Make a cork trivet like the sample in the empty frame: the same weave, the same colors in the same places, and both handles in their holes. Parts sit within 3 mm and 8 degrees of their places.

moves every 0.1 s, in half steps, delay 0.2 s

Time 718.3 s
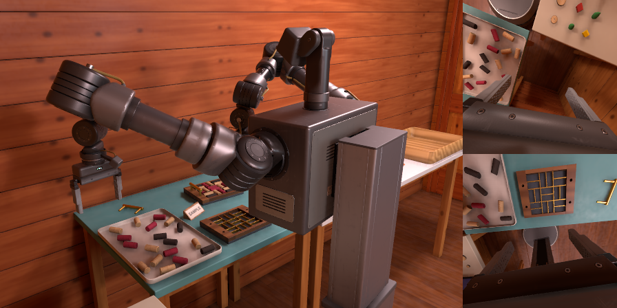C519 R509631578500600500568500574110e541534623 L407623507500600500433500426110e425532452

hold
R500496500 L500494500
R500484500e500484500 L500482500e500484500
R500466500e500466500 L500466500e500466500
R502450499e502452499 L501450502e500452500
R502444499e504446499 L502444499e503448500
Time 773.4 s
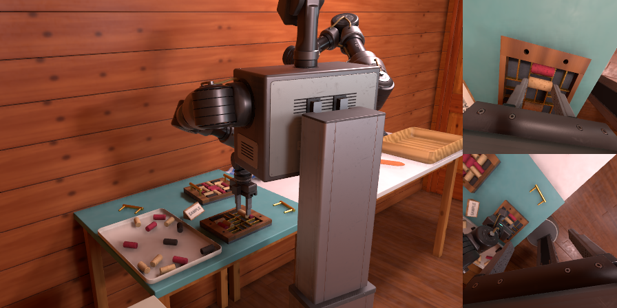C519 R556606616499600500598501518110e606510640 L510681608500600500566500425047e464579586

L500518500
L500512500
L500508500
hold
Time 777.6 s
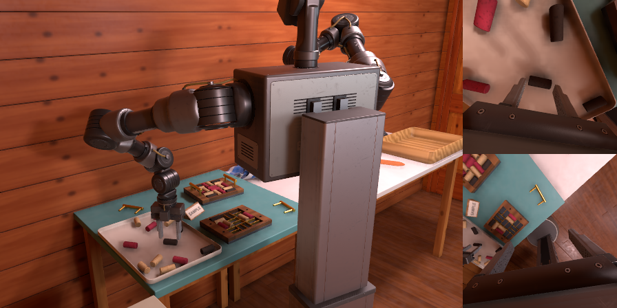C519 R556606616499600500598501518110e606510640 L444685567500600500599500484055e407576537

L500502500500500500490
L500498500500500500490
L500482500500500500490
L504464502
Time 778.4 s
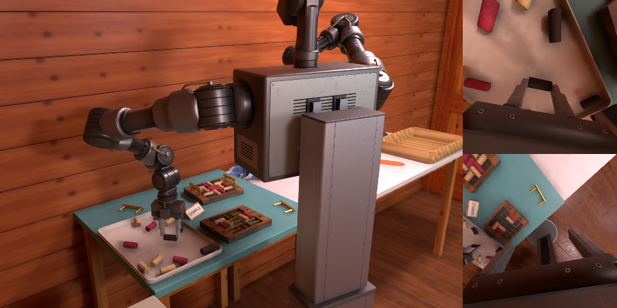C519 R556606616500600500598500518110e606510640 L446679567500600500599500486047e407573539

L612488530500448500500e561518590
L621496531500440500500
L625498530498438501500
L625500530500438500500
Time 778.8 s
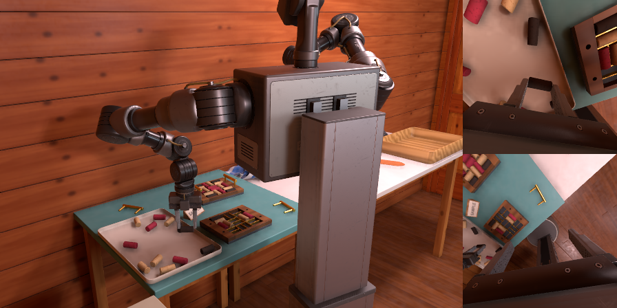C519 R556606616500600500598500518110e606510641 L465675572500600500599500515047e418576555

L621500531500440500500
L615502527500446500500e599522574
L597500524500462500500e593498569
L578502519500478500500e578490555
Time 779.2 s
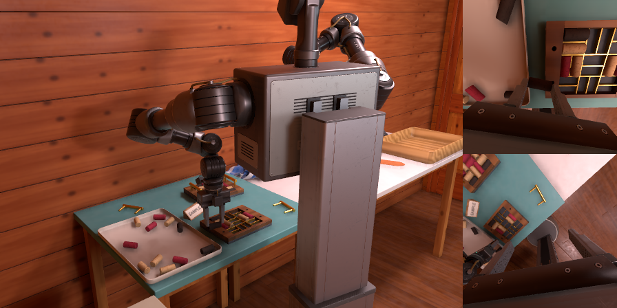C519 R556606616500600500598501518110e606510641 L489675578500600500585500553047e437582571

L553506514500490500500e552496532
L532510507500496500500
L513512503
L504508502
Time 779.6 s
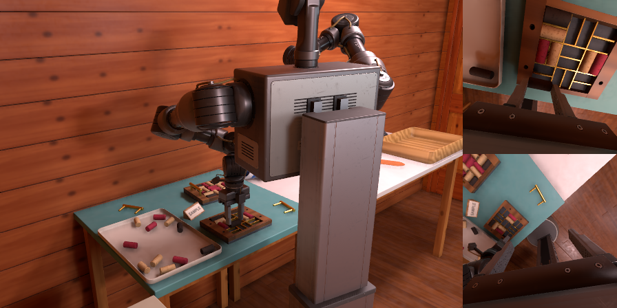C519 R556606617499600500598501518110e606510640 L502676581499600500577501564047e448581578

L500506500
L500502500
hold
hold
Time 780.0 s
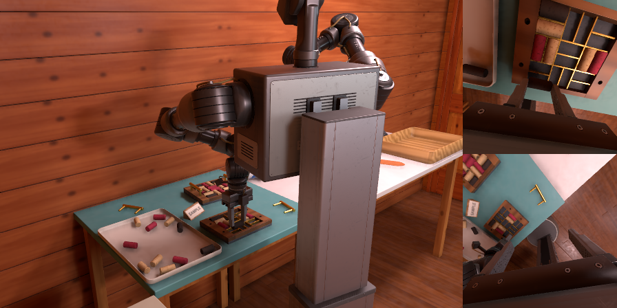C519 R556606616500600500598501518110e606510641 L504678582500600500576500565047e450583579

hold
L496508498
L493516498
L493522495
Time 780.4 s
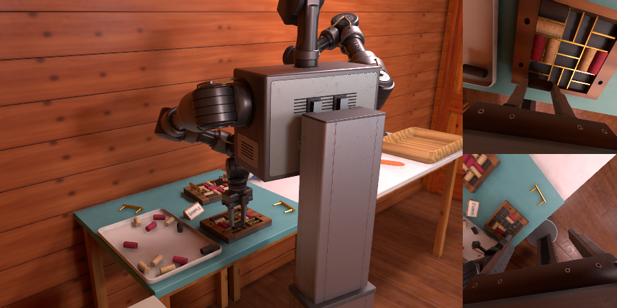C519 R556606616499600500598501518110e606510641 L504678582499600500576500565047e450583579

L493524495
L496524495
L499522498
L502518499
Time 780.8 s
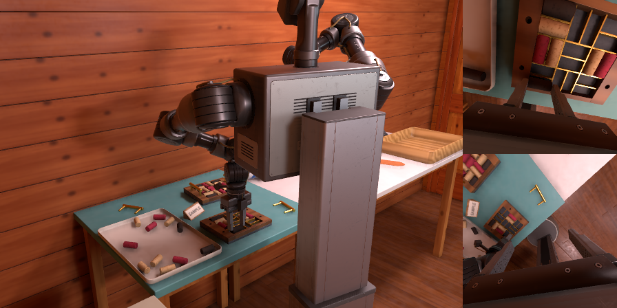C519 R556606616499600500598501518110e606510641 L503682581500600500576500565047e449586577

L502520499
L500520500
hold
hold
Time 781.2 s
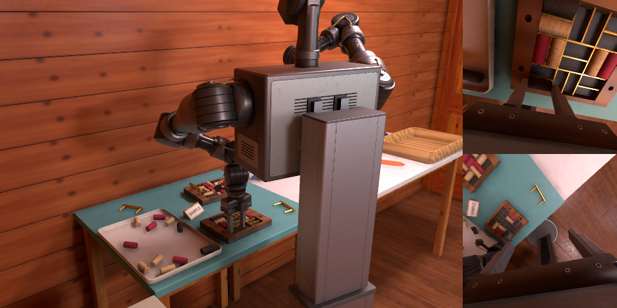C519 R556606616499600500598501518110e606510641 L503684581499600500576500565047e449587577

hold
L500506500
L500502500500498500510
L500500500500500500508
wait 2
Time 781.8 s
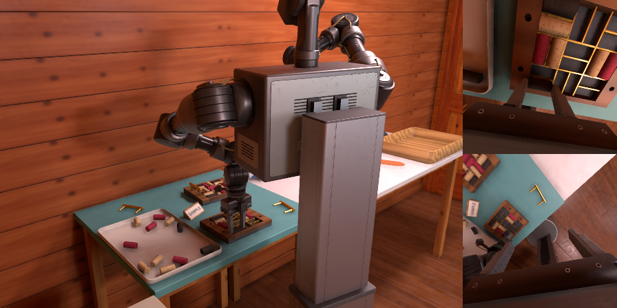C519 R556607616499600500598501518110e606510641 L503684581500600500576500565047e449588576

hold
L500488500
L500478500500500500469
L498480501
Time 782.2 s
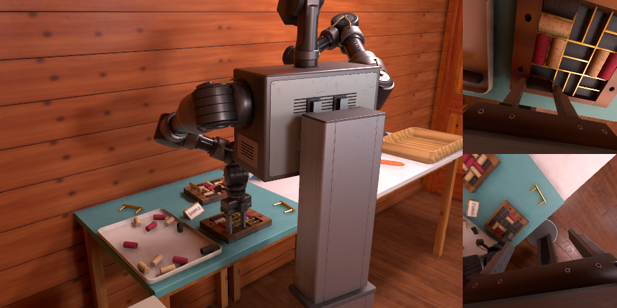C519 R556606616499600500598501518110e606510641 L503684581499600500576500565055e449587577

hold
hold
L500502500
L500512500
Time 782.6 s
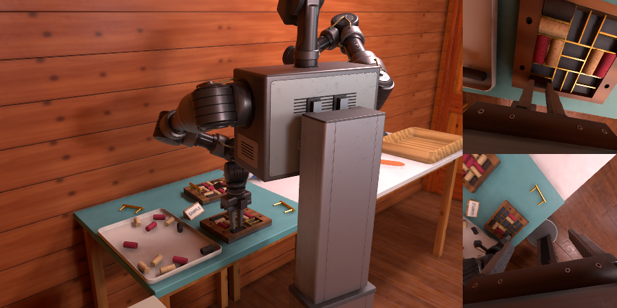C519 R556606616499600500598501518110e606510641 L503681581499600500576500565024e449585577

L502522499
L502528499
L500528500
L500528500
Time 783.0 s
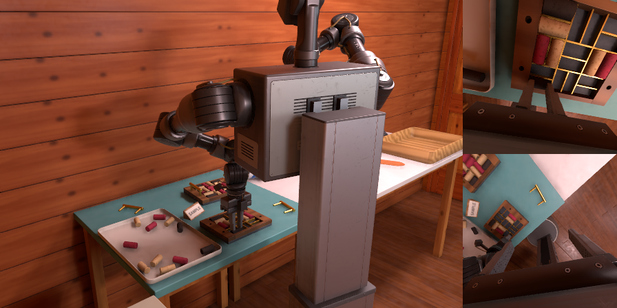C519 R556606616499600500598501518110e606510641 L503683581499600500576500564024e449587577

L500526500
hold
hold
hold
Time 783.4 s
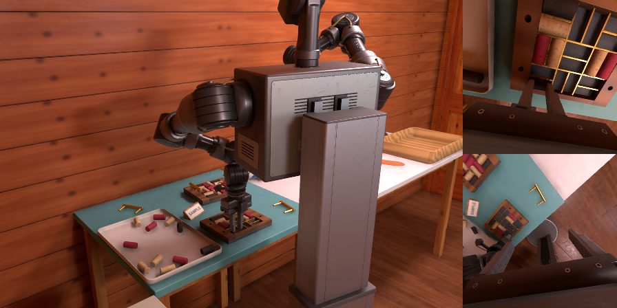C519 R556606616499600500598501518110e606510641 L503684581499600501576500564024e449587576

L500510500
L499496498499500498500
L499482498
L495472494500500500532
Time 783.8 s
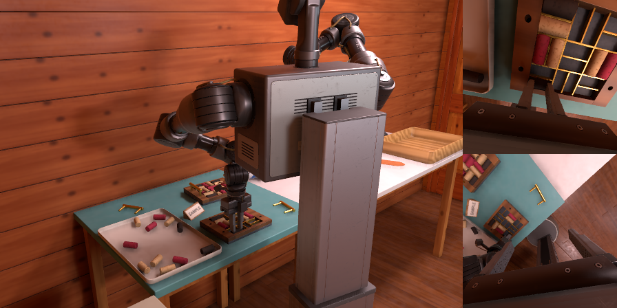C519 R556607616499600500598501518110e606510641 L503684581500600500576500564024e449587576

L484476480500500500500e483480498
L471488464e467488485
L453496448500502500500e449494472
L438500434500506500500
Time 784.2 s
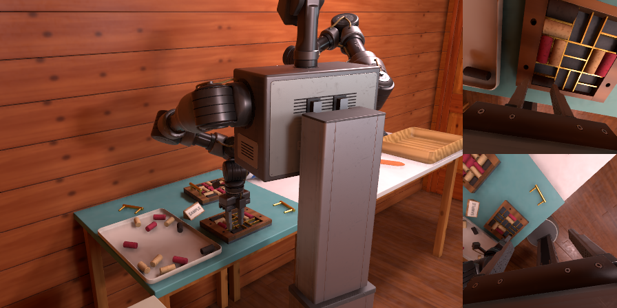C519 R556606616499600500598501518110e606510640 L500679578500600500576500564056e445584576

L428500424500508500500
L426498419500508500500
L434498425500506500500
L445500436500504500500
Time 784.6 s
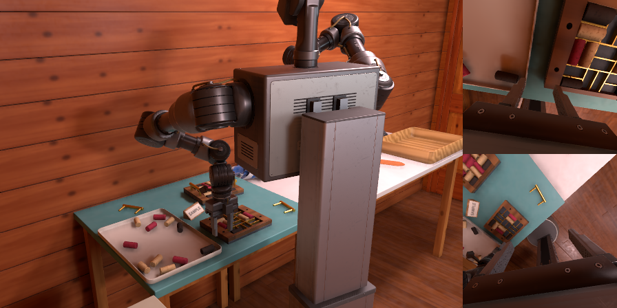C519 R556606617499600500598501518110e606510640 L487679564500600500579500561056e431584566

L462504456
L476510473
L488510489
L496508495
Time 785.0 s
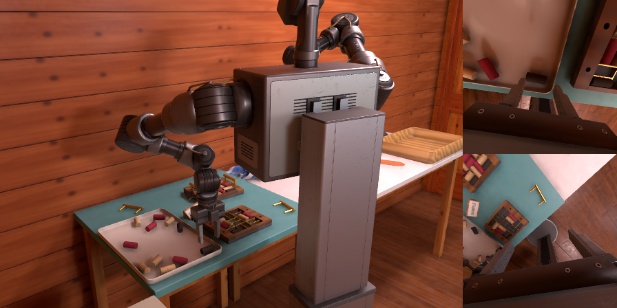C519 R556606616499600500598501518110e606510640 L478680554500600501580500559056e422585556

L500504500
hold
hold
hold
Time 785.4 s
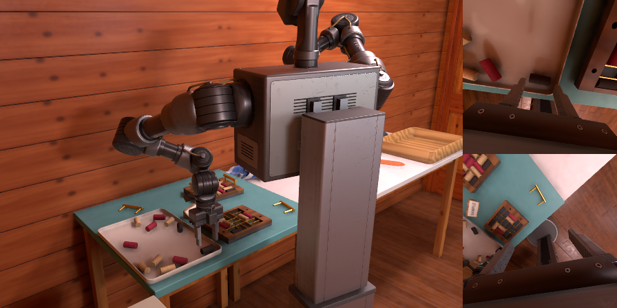C519 R556606616499600500598501518110e606510640 L478681554500600500580500560056e421586555

hold
L500514500
L498524501500498500500
L499528498e502514493
L500522500500498500460
L500514500500500500460
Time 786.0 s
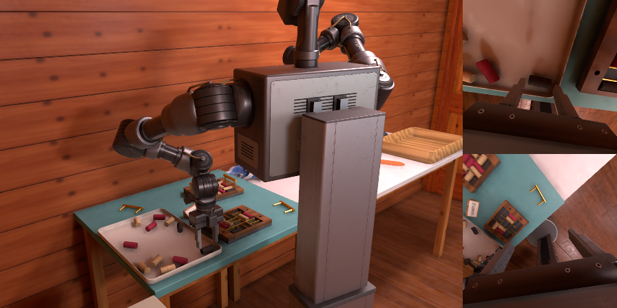C519 R556606616499600500598501518110e606510640 L478684554500600500580500560056e422588553

L500506500500500500460
L500502500500500500490
L500500500500500500490
L501484502500500500490
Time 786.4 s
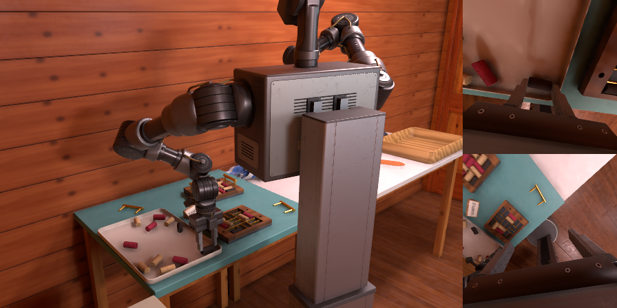C519 R556606616499600500598501518110e606510641 L478686554500600500580500560047e422589553

L504466505
L515454516
L531458529
L552466551
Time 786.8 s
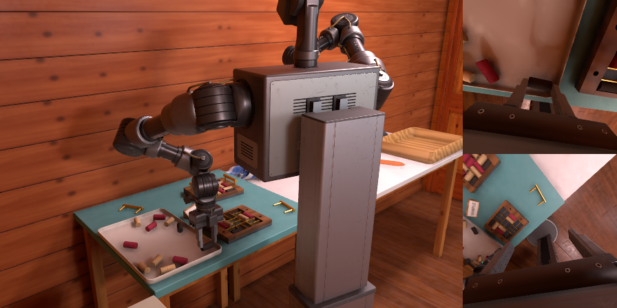C519 R556606616500600500598500518110e606510641 L479681555500600500580500560047e423585556

L568476568498498501500
L583486582500496500500
L589494587500496500500e593490573
L591498589500496500500
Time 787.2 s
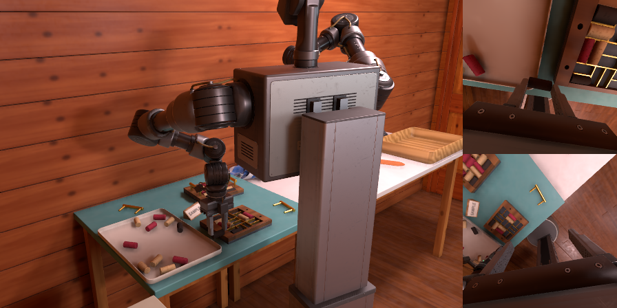C519 R556606616500600500598501518110e606510640 L491675567500600500579500561047e435582570

L591500589500496500500
L588500586502496499500
L583500579502496499500
L571500568
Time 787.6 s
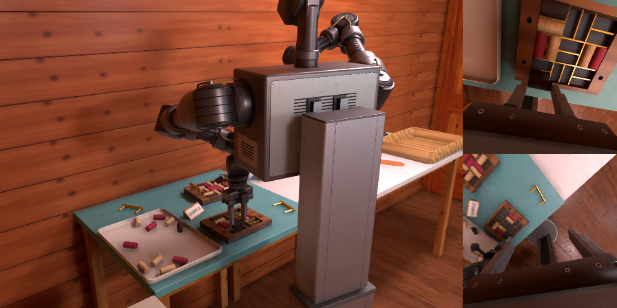C519 R556606616499600500598501518110e606510641 L509675584500600499577501564047e454581582

L557502557
L537506539
L522512524
L510512510
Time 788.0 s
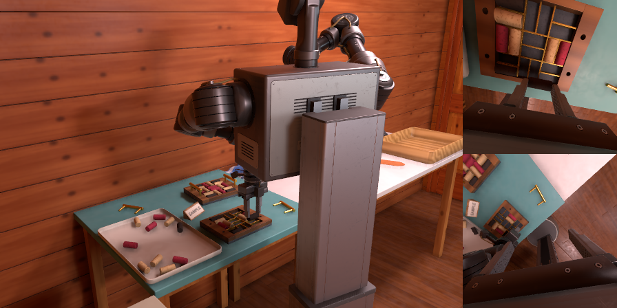C519 R556606616499600500598501518110e606510641 L521676596500600499577500564047e467581586

L503510503
hold
hold
hold
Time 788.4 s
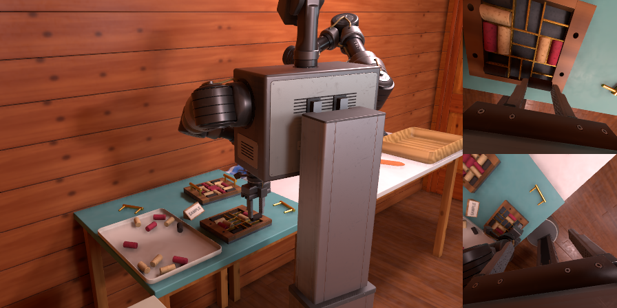C519 R556606616499600500598501518110e606510641 L522678597500600500577500564047e469582586

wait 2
L502508499
L504516499
L507522502
L507524505
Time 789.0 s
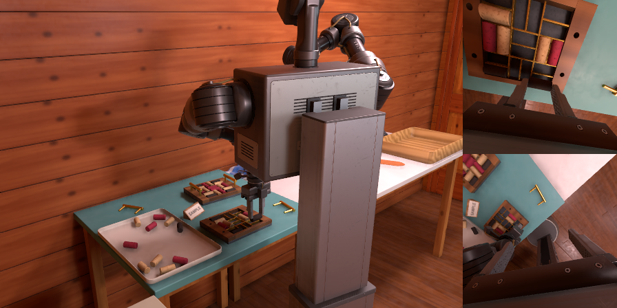C519 R556606616499600500598501518110e606510641 L522679597500600500576500564047e469584586

L504524502
L502522499
L500518497
L500520497
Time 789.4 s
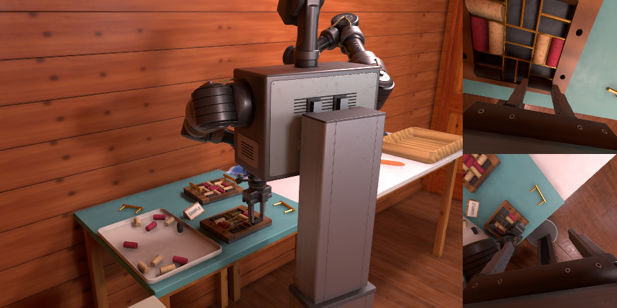C519 R556606616499600500598501518110e606510641 L523683598500600500577500564047e471586585

hold
L500514500
hold
hold
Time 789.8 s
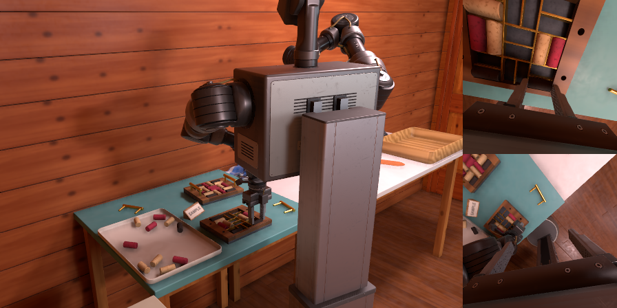C519 R556606616499600500598501518110e606510641 L523684598500600500577500564047e471587585

L500506500
L500502500500498500510
L500500500500498500508
hold
L500500500500500500500
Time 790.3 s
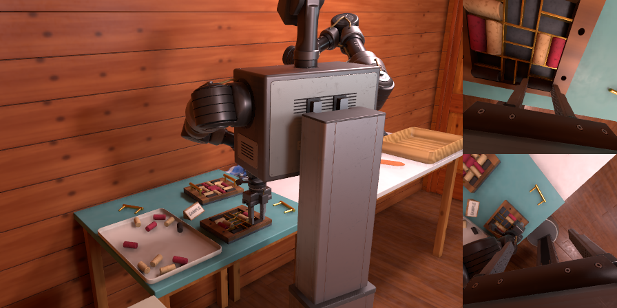C519 R556607616499600500598501518110e606510641 L523684598500600500576500565051e471587585

L499498498
L497486497e497484505
L492474494
L479474481
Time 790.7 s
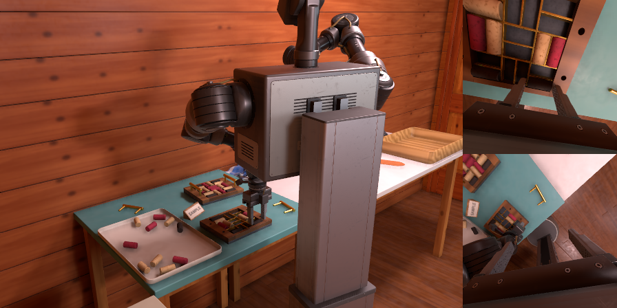C519 R556606616499600500598501518110e606510640 L523684597500600500576500565055e471586585

L465484464
L444492445500502500500
L429496432500504500500
L415498417500506500500
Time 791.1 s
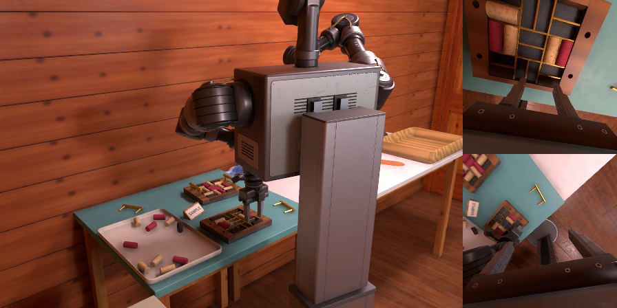C519 R556606616499600500598501518110e606510641 L517680591500600500577500564055e463584584

L409498411500508500500
L409498407499508498500e404496449
L409500407497508500500
L407500408498508501500
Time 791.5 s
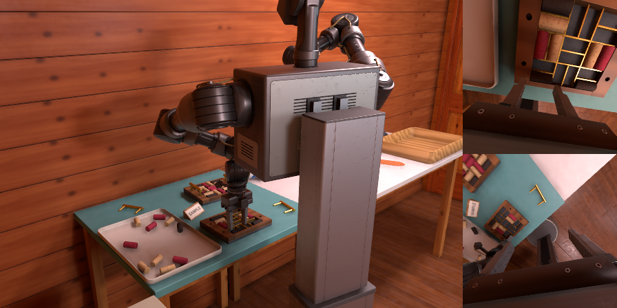C519 R556606616499600500598501518110e606510641 L500679575500600501580500561055e444584575

L408500410500510500500
L406500407500510500500
L406500407500510500500
L408498410500508500500
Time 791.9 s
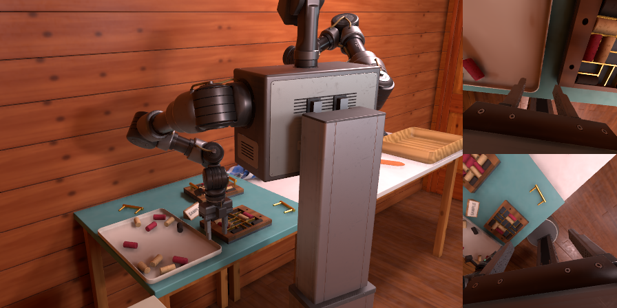C519 R556606616499600500598501518110e606510641 L481679557500600500583500555055e425584560

L408498410500508500500e405494345
L411500410500508500500e415490329
L414500413500506500500
L422500424500504500500
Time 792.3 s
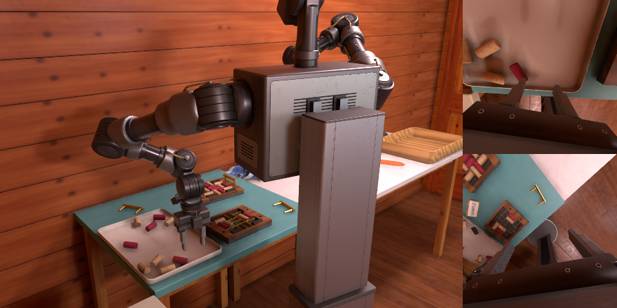C519 R556606616499600500598501518110e606510641 L463679539500600500586500551055e406582531

L437500438
L459504459
L471508474
L487510487
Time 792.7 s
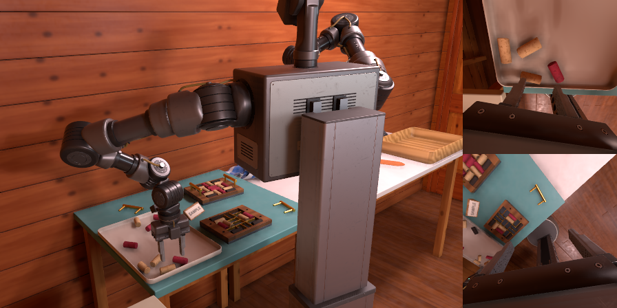C519 R556606616499600500598501518110e606510641 L450679526500600500587500549055e399577505

L495508497
hold
L500502500
hold
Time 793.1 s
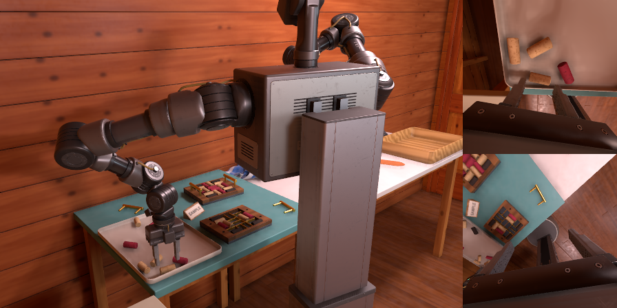C519 R556606616499600500598501518110e606510641 L448681524500600500587500549055e399577502

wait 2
L501512502
L500524503
L498528501
L498522501500500500460
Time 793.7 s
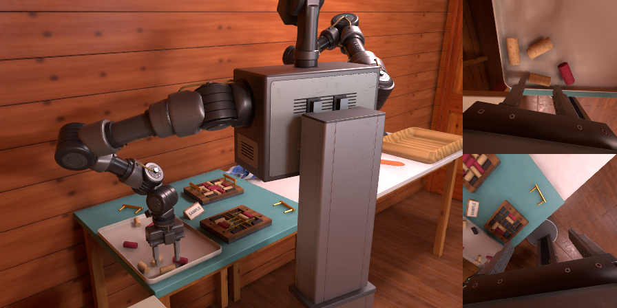C519 R556606616499600500598501518110e606510641 L448683524500600500587500549055e399578502

L500512500500500500460
L500504500500502500460
L500500500500500500460
L500500500500500500490
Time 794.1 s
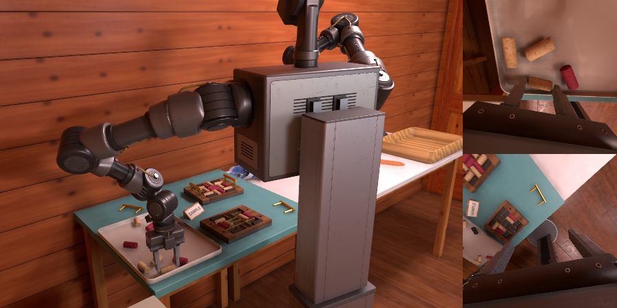C519 R556606616499600500598501518110e606510641 L448686525500600500587500549047e400580502

L500500500500500500490
L500496500500500500490
L501478502
L504458505
L514444517
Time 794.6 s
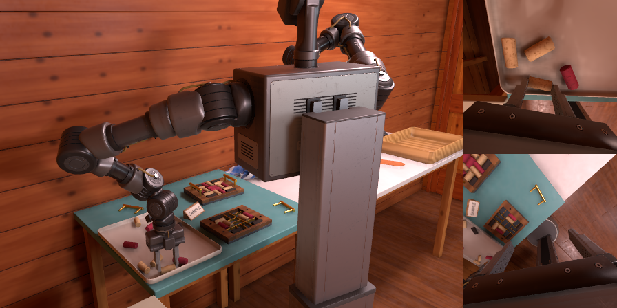C519 R556606616499600500598501518110e606510641 L448686525500600500587500549047e399579502

L528446531500498500500e503482567
L548456556498496501500
L563468577498494501500
L577482595498492501500
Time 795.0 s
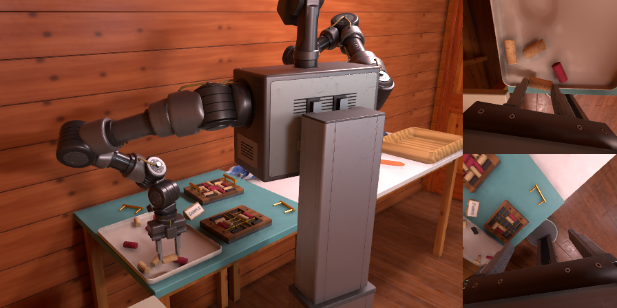C519 R556606616500600500598500518110e606510641 L452675529500600501587500550047e400576513

L583492602498488501500
L588498604500488500500e586506662
L589500603500488500500
L589500603500488500500
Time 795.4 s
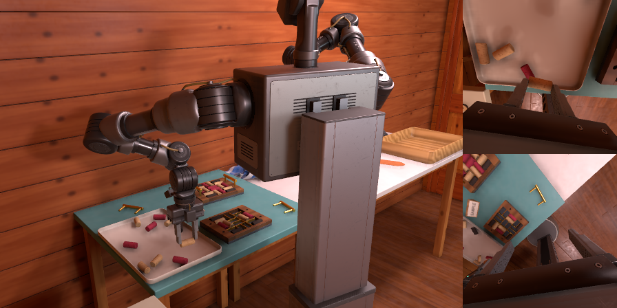C519 R556607617500600500598500518110e606510641 L467672547500600500584500555047e413578547

L590500604500488500500
L586502603502490499500
L581504599502490499500
L574508587
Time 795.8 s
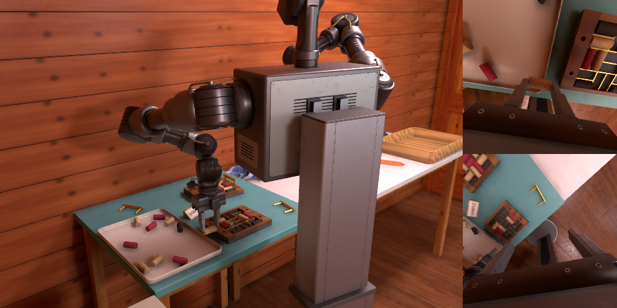C519 R556606616500600500598501518110e606510640 L484672568500600499579501561047e431579568

L562510573500496500500e569502547
L542518548e550506529
L524524529
L510522512
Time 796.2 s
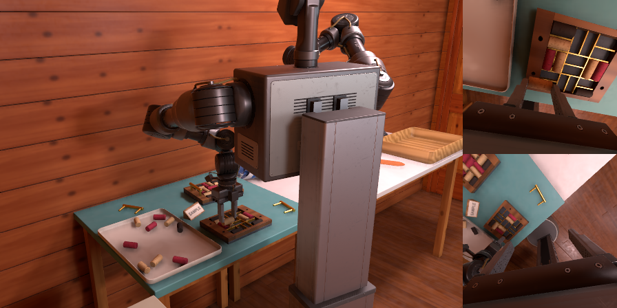C519 R556606616499600500598501518110e606510640 L498674584500600499576501565047e445579577

L503514503
hold
hold
hold
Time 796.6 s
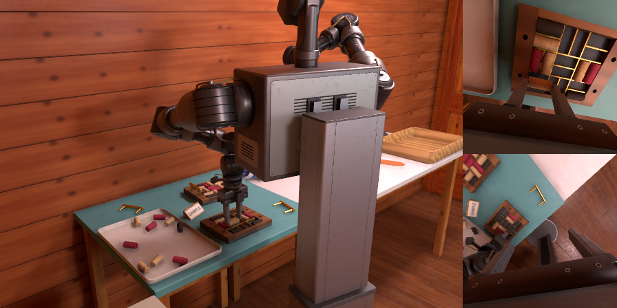C519 R556606616499600500598501518110e606510641 L500678587500600499576501565047e447581578

hold
hold
hold
L499508498502498499500
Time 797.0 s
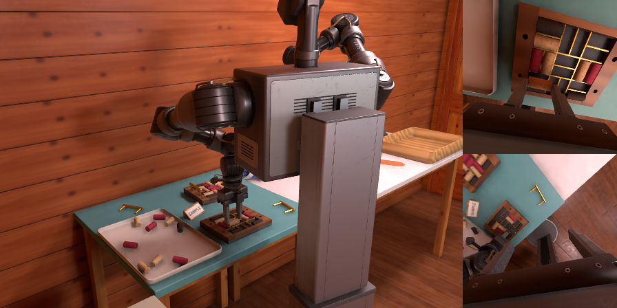C519 R556606616499600500598501518110e606510641 L500678586500600499576500565047e446582577

L495516497
L493524495501498502500
L493524495
L497524497500498500500
